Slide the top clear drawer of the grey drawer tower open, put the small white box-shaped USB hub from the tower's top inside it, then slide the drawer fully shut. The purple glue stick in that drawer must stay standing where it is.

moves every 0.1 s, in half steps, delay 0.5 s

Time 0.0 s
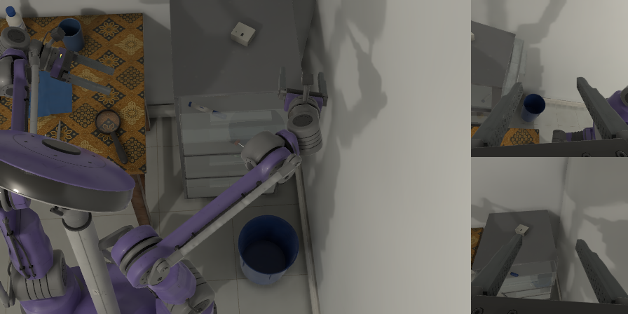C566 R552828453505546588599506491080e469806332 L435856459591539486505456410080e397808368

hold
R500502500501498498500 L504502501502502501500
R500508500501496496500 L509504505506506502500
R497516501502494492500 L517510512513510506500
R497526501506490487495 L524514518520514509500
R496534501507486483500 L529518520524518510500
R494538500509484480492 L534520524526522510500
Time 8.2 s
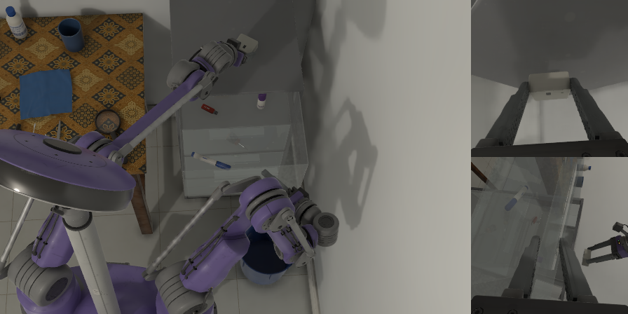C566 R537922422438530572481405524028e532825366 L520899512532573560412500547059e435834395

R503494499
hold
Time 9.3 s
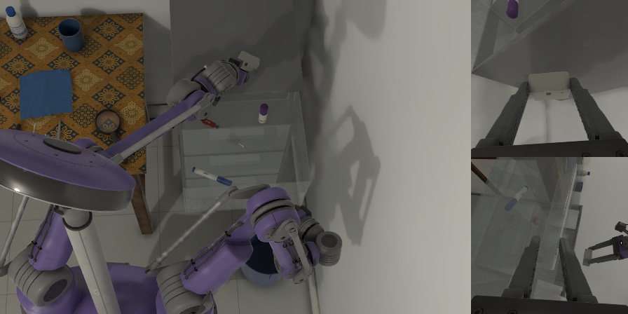C566 R538922411438530572481405524028e534825362 L521898497530573561411500545059e432826387

L491580474499476502500
L495592515498476499500
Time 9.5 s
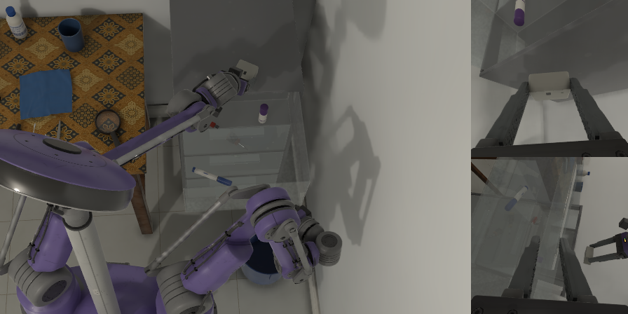C566 R538922411438530572481405524028e534825362 L520898489526573563408500538059e430822383

L495596541498476499500
L497594549500476500500
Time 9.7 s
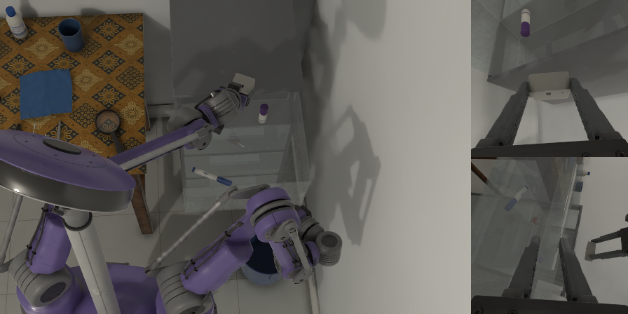C566 R538922411438530572481405524028e534825362 L519899478520573565405500530059e429818377

L499592550500482500500
L499592548500488500500
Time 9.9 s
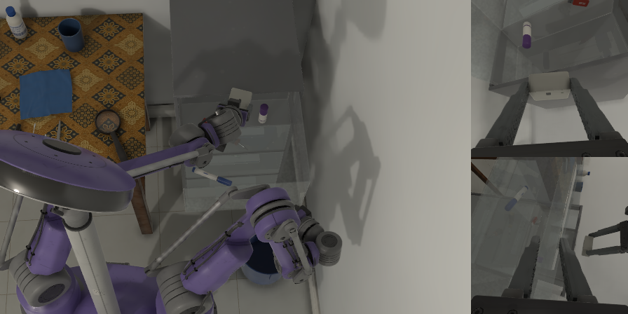C566 R538922411438530572481405524028e534825362 L518902471516573567403500523059e430818376

L499592548500494500500
L502592547
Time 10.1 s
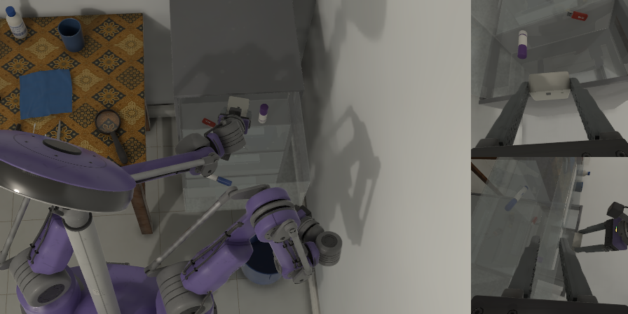C566 R538922411438530572481405524028e534825362 L517915471508573568401500512059e436823379

L501590542
L502584532
